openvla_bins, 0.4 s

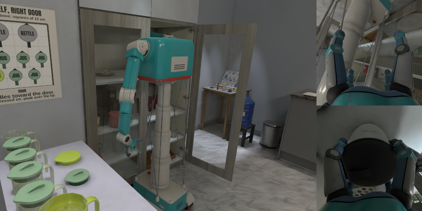R -141 -530 2225, -4 96 28, -9 28 -96, 115, tips 0 -67 123, 64 0 123, 0 61 123, -63 0 123. L -175 311 1557, 25 49 84, -65 72 -23, 126, tips 0 73 123, 73 0 123, 0 -73 123, -73 0 123. Base. Camera 1430, 4 -96 -28

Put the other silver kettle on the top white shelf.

128 128 128 128 128 128 255 128 112 121 142 128 124 128 144 124 113 128 124 128 128 128 128 128 128 255 128 128 128 128 128 128 128 128 128 128 128 128 128 128 128
